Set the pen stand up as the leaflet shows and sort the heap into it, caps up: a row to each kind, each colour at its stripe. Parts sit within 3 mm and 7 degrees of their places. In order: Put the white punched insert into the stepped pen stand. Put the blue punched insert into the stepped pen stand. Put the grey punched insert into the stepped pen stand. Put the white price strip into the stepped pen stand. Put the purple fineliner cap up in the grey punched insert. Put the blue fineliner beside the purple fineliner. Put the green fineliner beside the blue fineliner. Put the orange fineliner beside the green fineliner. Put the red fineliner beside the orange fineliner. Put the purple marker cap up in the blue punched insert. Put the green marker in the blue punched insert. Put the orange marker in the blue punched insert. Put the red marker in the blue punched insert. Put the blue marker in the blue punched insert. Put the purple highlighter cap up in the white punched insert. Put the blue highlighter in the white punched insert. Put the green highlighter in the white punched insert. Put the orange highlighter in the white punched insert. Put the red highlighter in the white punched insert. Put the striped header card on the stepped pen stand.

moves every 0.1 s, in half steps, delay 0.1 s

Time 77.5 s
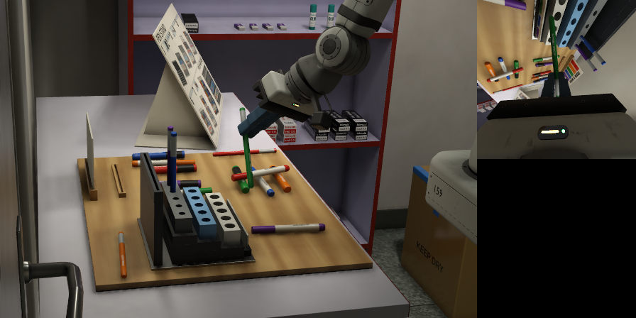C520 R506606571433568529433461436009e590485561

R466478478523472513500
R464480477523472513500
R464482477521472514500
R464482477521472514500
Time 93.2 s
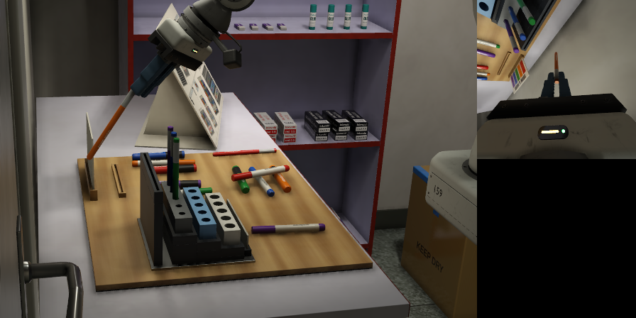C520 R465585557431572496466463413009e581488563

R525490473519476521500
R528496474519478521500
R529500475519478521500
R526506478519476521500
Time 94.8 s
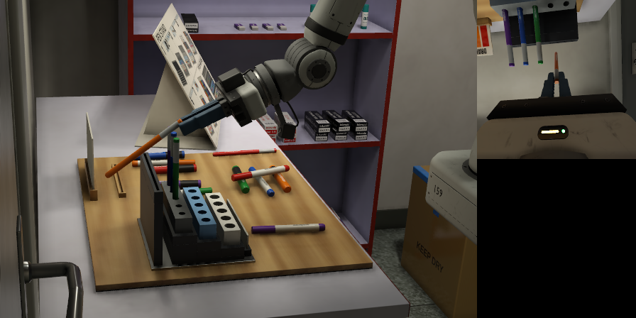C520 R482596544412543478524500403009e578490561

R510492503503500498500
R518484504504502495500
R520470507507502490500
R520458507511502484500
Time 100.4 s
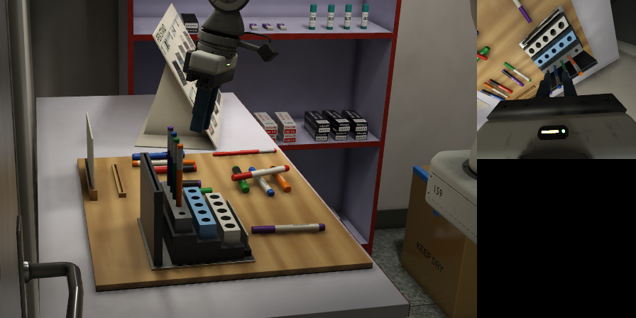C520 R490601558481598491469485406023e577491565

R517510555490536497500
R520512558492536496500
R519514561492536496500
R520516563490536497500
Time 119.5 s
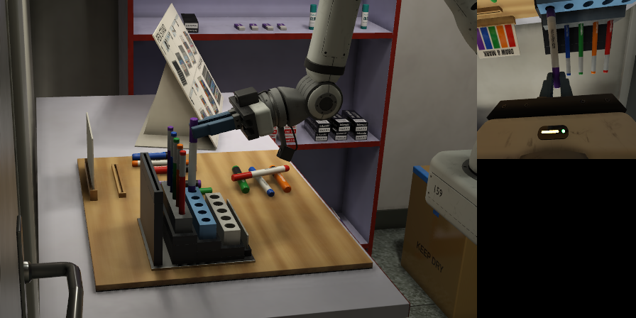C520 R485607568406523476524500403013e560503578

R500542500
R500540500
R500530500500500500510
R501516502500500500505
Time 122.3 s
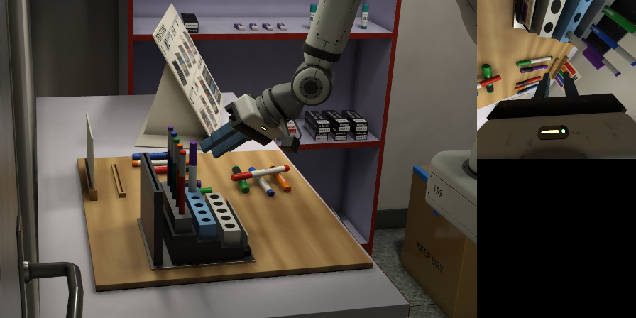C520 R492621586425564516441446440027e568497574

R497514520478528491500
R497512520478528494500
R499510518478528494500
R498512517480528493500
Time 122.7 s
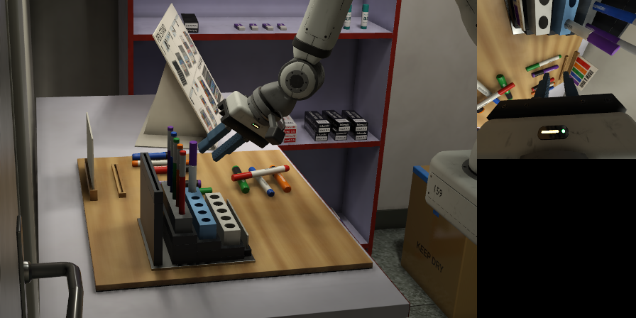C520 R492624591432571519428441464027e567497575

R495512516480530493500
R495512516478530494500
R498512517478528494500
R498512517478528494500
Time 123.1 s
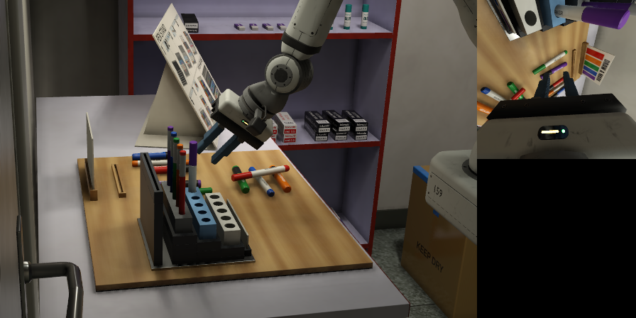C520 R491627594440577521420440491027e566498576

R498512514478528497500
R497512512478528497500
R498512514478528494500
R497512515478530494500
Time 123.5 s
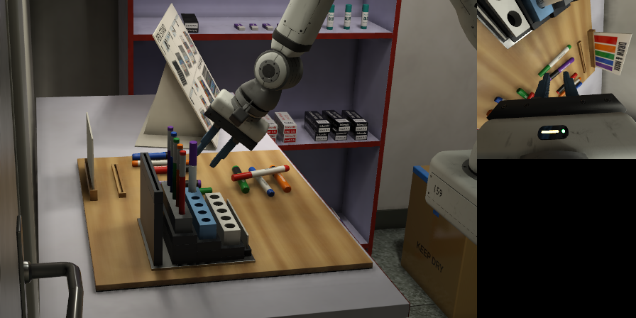C520 R490629597446582519419443515027e565500578

R497514512479530496500
R497514510478528497500
R497512510476528496500
R497510510476528496500
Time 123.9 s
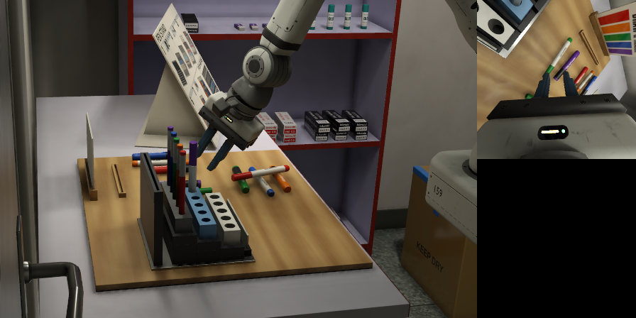C520 R489633600453587515425452545027e563502581

R499512508479528496500
R498514507479528496500
R498512507476528496500
R498510507476528496500
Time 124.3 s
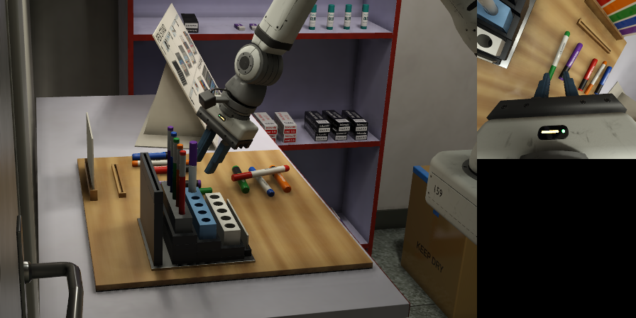C520 R489636602459591509436464568027e561504584

R498512504476528496500
R498512504476528496500
R498510504476528496500
R500510503478526494500
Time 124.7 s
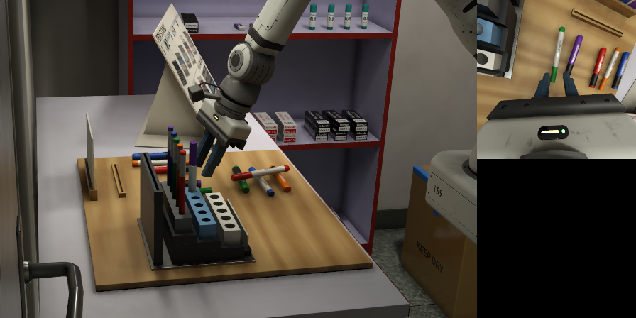C520 R488638603463593501451480585027e559507588

R498512501479524496500
R498512501481522495500
R500512500485518497500
R500510500490512497500
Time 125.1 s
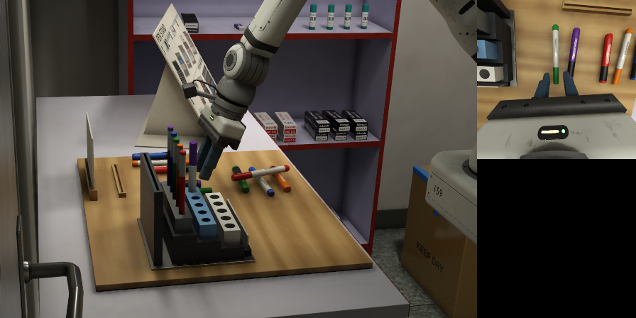C520 R488641604466594492467496594027e557510591

R500504500494506499500
hold
hold
hold
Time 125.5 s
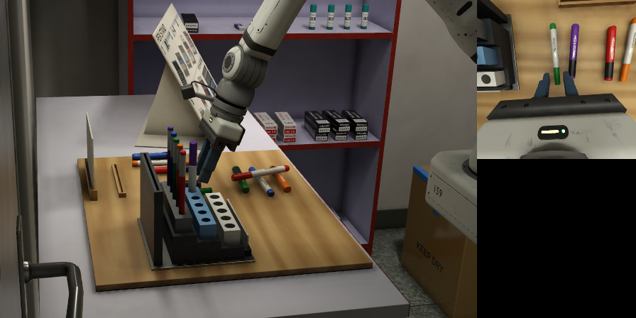C520 R488642603466594490471499596027e557510591

R500520500
R500536500
R500538500
R500528500500500500473
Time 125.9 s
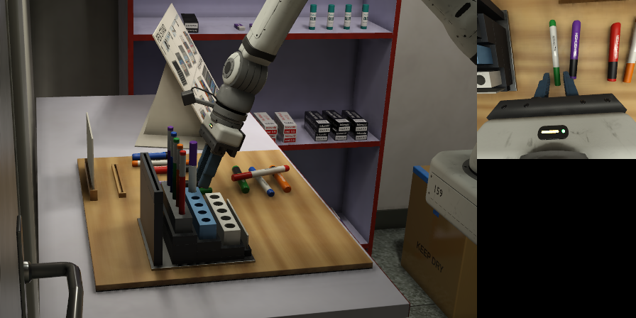C520 R488647603466594490471499596027e554514593

R503516500
R500506500
hold
hold
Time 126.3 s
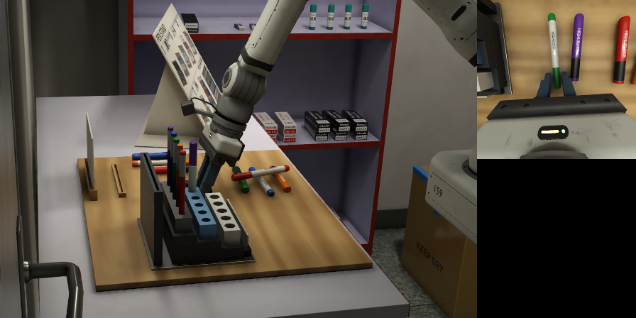C520 R488650603466594490471499596013e553515593

hold
hold
hold
R500476500502496503500
R498448501508492507500
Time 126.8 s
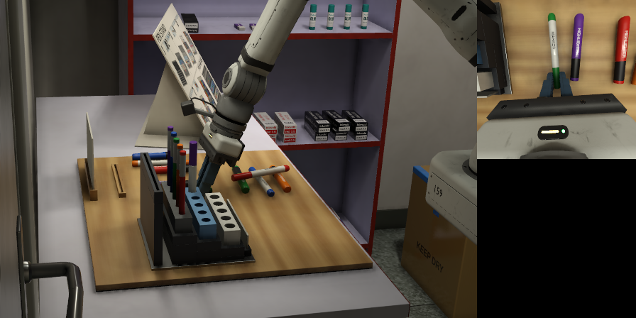C520 R488648603466593491470498595013e554514593

R499426498515486509500
R496418495520480513500
R498422494524476512500
R498430494524476512500
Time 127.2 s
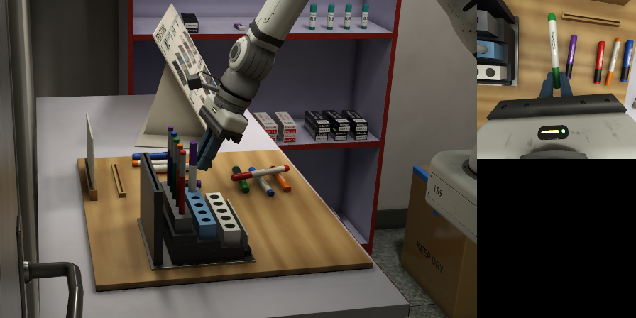C520 R488632603459591499457482589013e563503587

R497436492524476512500
R498440491526476510500
R497442490526476510500
R497444490525476509500
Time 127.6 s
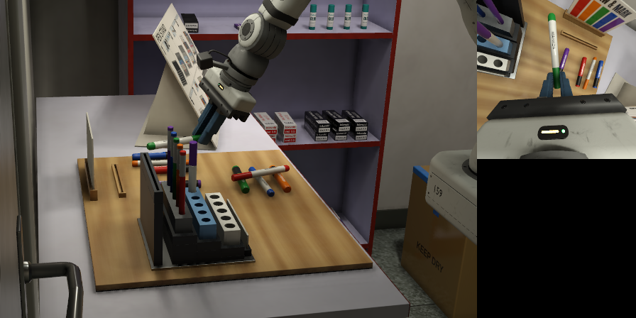C520 R487618601451587508445462574013e572495581

R497446487525476509500
R497448487525476509500
R499450486526476510500
R498452484526476510500
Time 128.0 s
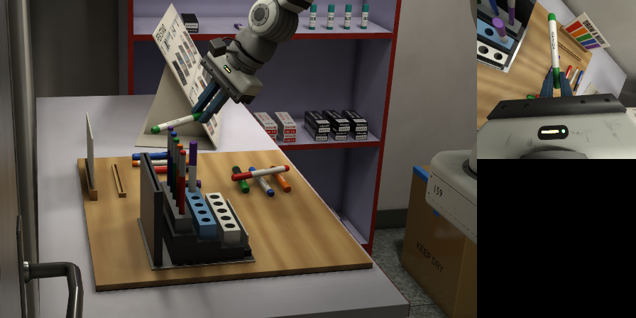C520 R487606598443581514436445554013e580490576

R498454484525476509500
R499456483525476509500
R498458481526476508500
R498462481526476508500
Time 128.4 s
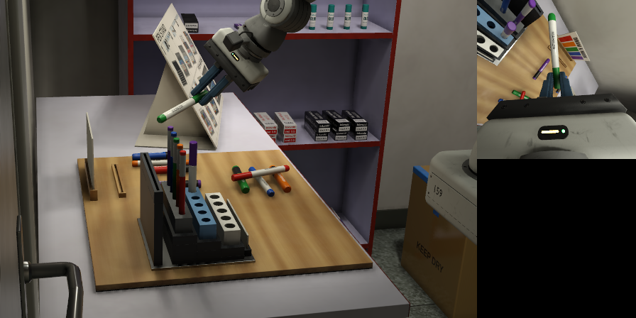C520 R487597594435574518432433530013e587486573

R497464480526476508500
R499468478526478508500
R500470477526478508500
R500472477526476508500
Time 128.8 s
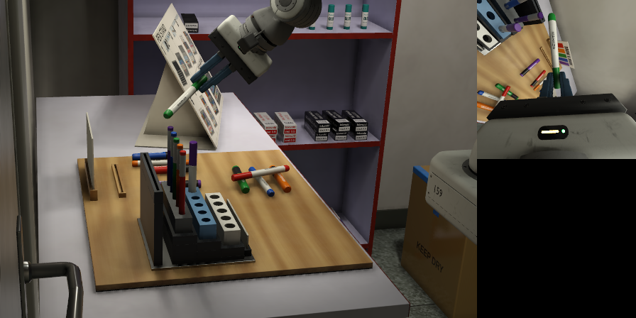C520 R486590589427566520433426503013e592484570

R500476477526476508500
R499478476526476508500
R498482474528476506500
R499484473528476506500
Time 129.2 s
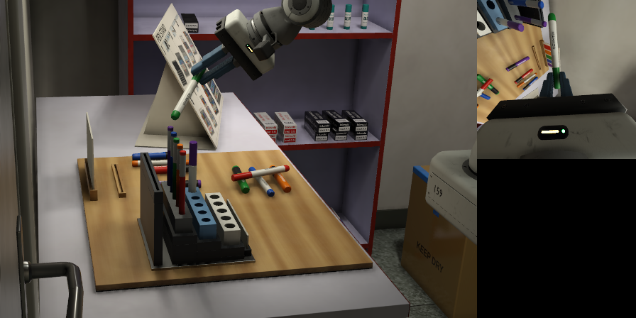C520 R486585584421558519439424475013e595483568

R500486474526476505500
R500490474526476505500
R499492473526476508500
R498494471526478508500
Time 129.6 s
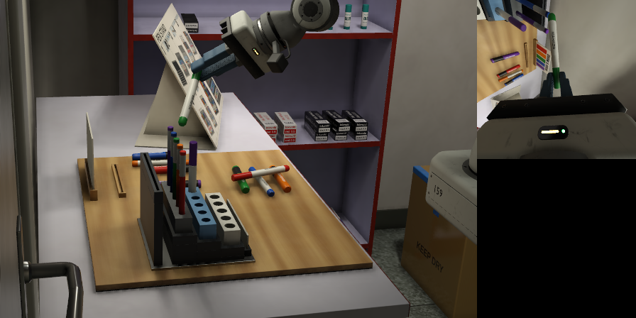C520 R486582578415550515449430450013e596482567

R499498473526478505500
R501500472526476505500
R501502472528476506500
R501504472528476506500
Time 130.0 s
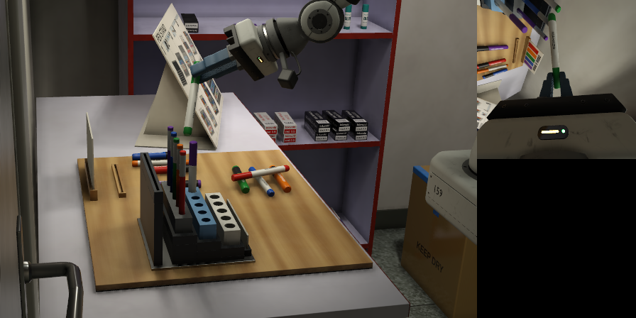C520 R486582572411544510463441429013e595483566

R501504472526476508500
R501506472526476508500
R501510472526476505500
R502512473526476505500
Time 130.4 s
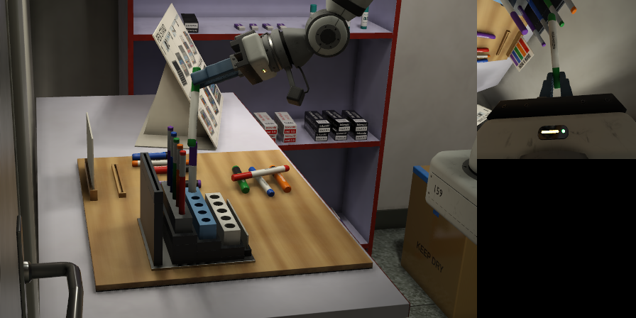C520 R486584565408539502480456413013e592484565

R503514475526476508500
R505518474525476509500
R505522474526476508500
R506524475526476508500
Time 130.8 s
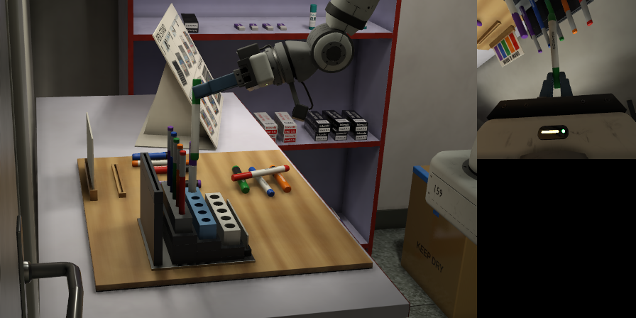C520 R487588560406534493498474403013e586486565

R507526477525476509500
R507532480525476509500
R507542482522476506500
R506548485520480503500
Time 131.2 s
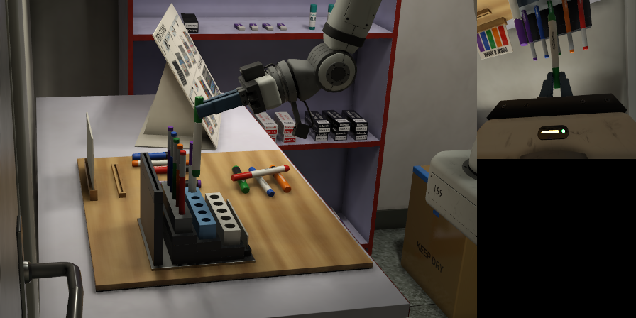C520 R488595555407531482517493402013e577491566

R505548491513486500500
R504542495509492498500
R502524499
R502508499502498499500
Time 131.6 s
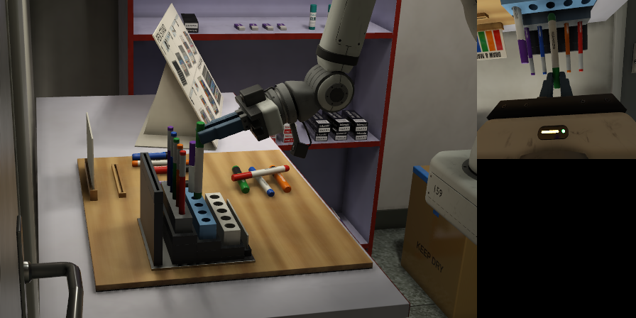C520 R489604554408533478524501403013e569495567

hold
hold
R500506500
R500512500
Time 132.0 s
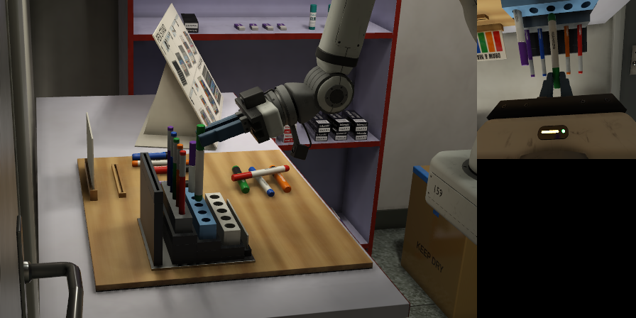C520 R489604553409533477525501403013e569496567

R500518500
R501524502
R501534502
R500542500
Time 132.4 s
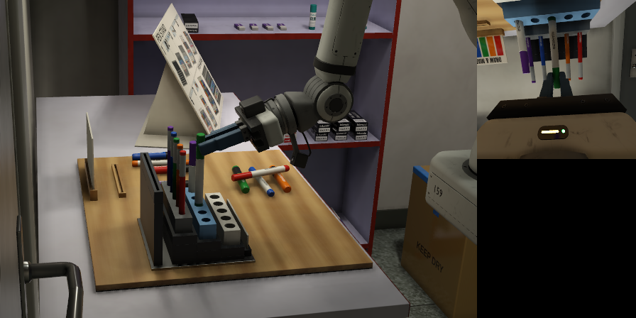C520 R489610554409533477525501403013e563500567

R499540498
R502530499500500500510
R502516499500500500506
hold
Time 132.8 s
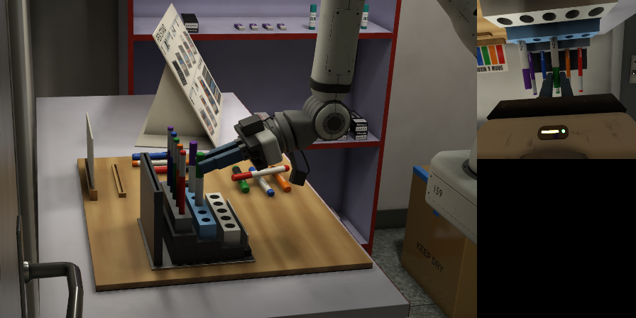C520 R489617553409533477524501403022e557505567

hold
hold
hold
hold
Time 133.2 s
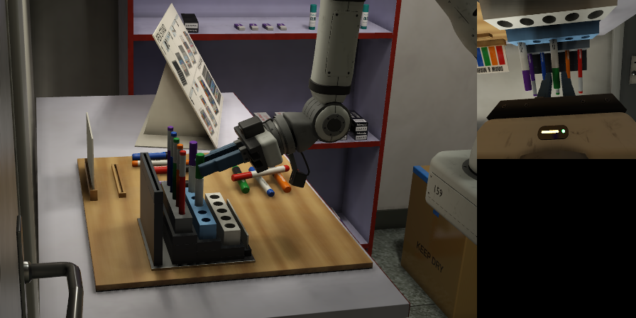C520 R489617553409533477524501403019e557505567

hold
R514492505503498500500
R527484509507494502500
R525486513515486503500
R514494515521478504500
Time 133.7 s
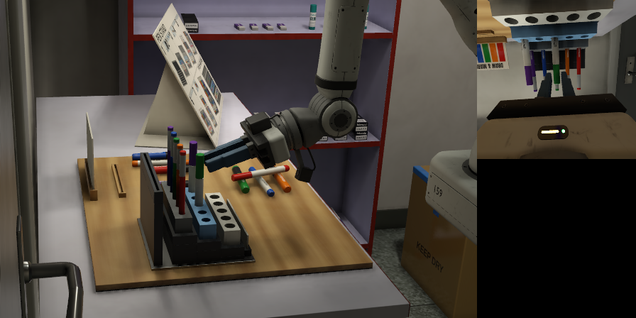C520 R494614555409534474529507405019e560503570

R507498515525472506500
R506498518526472505508
R504500522526474505500
R503502523525474506500
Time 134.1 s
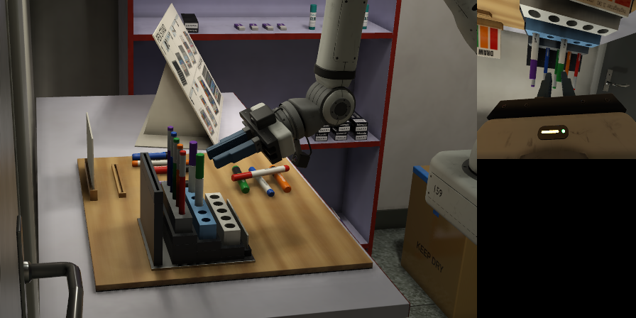C520 R495614559414536463547526416019e562502577

R501504527525474506500
R498504530526474505500
R499504531526474505500
R497504535526474505500
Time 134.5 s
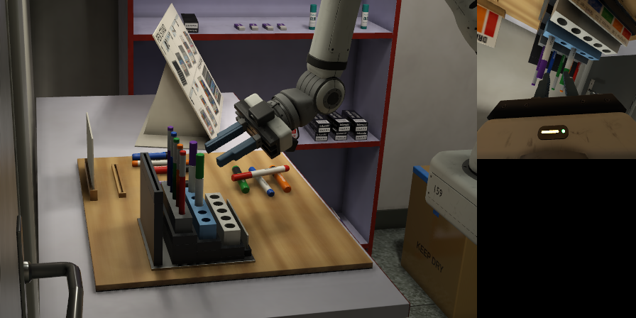C520 R495615565421541455561544434027e564501585

R497506538526474505500
R495508539525472506500
R493510540525472506500
R493510543526474505500
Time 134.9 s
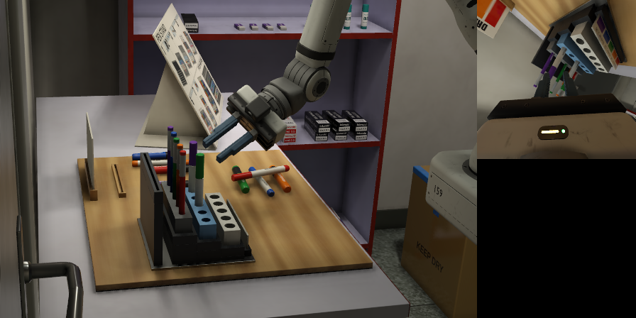C520 R494617574429548448570558458027e566502592

R493510543526474505500
R493510546526474505500
R491512547526474505500
R491510547525474506500
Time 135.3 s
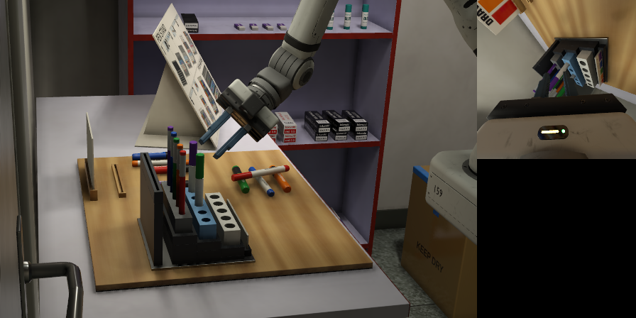C520 R492619584438556445573566485027e566504597

R489512549525476506500
R488514550526476505500
R488514550526474505500
R489514551526474505500
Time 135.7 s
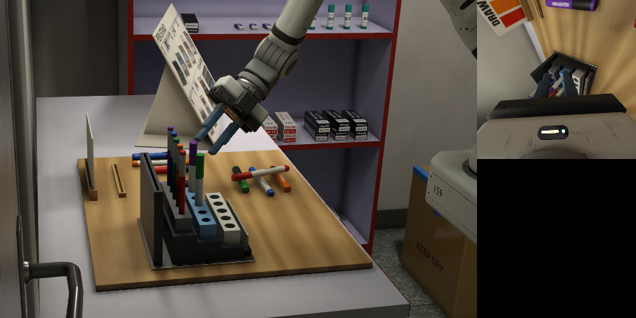C520 R490622595446565446571570513027e565507601

R489514551526474505500
R488514550526474505500
R488516550526474505500
R488516550525474506500
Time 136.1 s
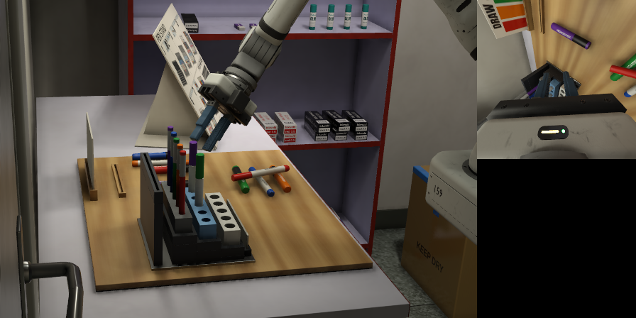C520 R487626606454573450563567540027e563510605

R488514550525474506500
R489516549526474505500
R488516547526474505500
R487516545526474505500
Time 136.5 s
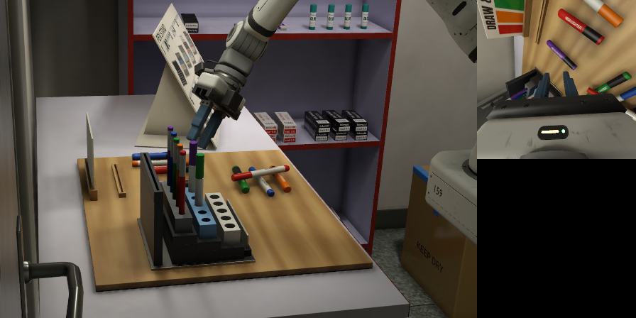C520 R485629617461581456550559564027e561514608

R487516545528474506500
R489516544526474508500
R489516541525474506500
R491516540526474505500
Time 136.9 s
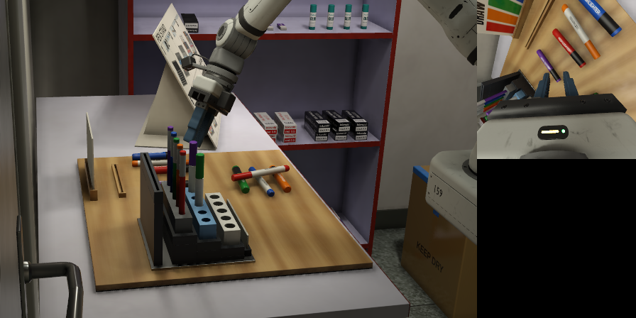C520 R482633627465587465532546583027e559518610

R490516536526474505500
R491514535526474505500
R490514533528474506500
R490514530528474506500
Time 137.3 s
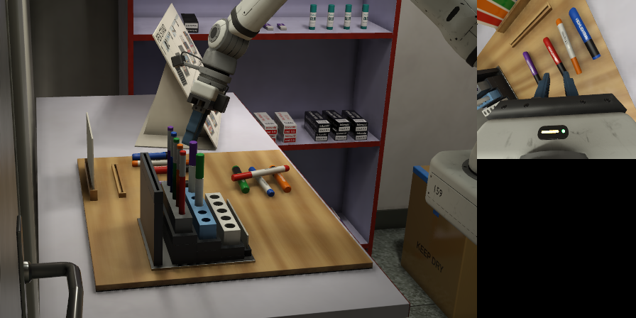C520 R480636634467592477512528595027e557520610

R494516525525474506500
R496516524525476506500
R496514521524476504500
R495512516521478504500
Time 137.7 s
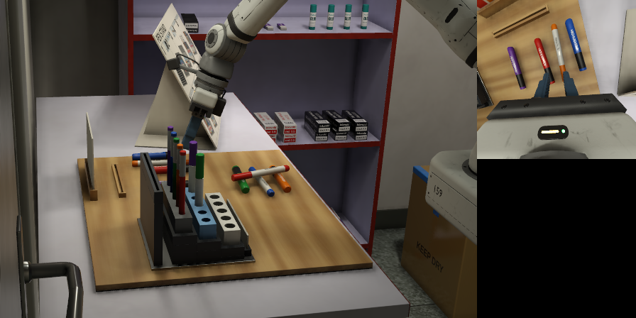C520 R479640640467594488493510599027e556522610

R496514511518484504500
R499512506512490503500
R500506503506494501500
hold
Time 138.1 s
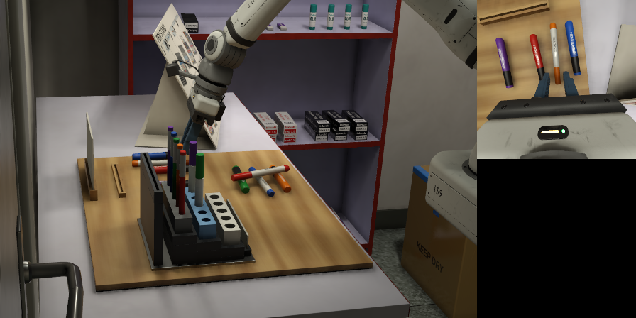C520 R478642641466594494484500599027e555523610

hold
hold
R502518499
R502536499
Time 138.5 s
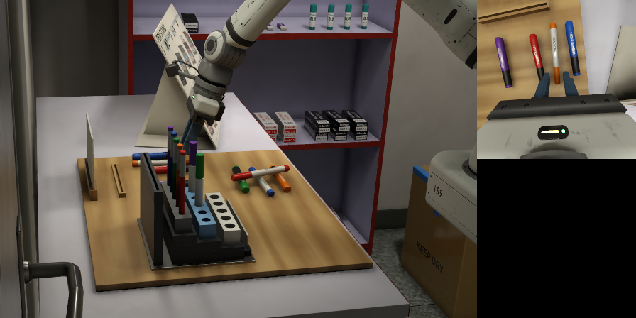C520 R478643641466594494484500599027e554524610

R500538500501500502500
R498528501501500502473
R502516499
R500506500
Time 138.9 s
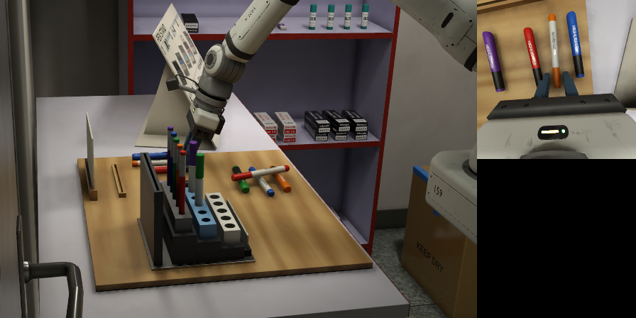C520 R478650641466594494483500599027e552527611

hold
hold
hold
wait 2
R500490497494506499500
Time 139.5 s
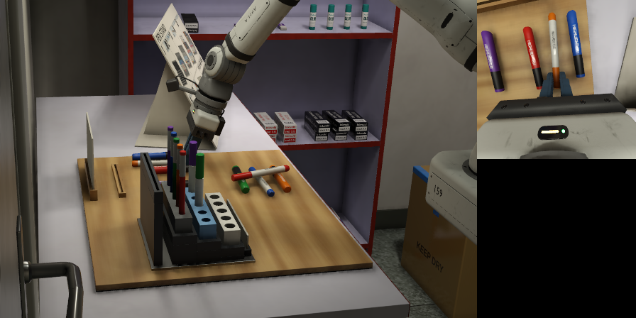C520 R478650641466594494483500599013e552527611

R501478494489512499500
R500474487482518496500
R504478479478522494500
R504482476475524494500
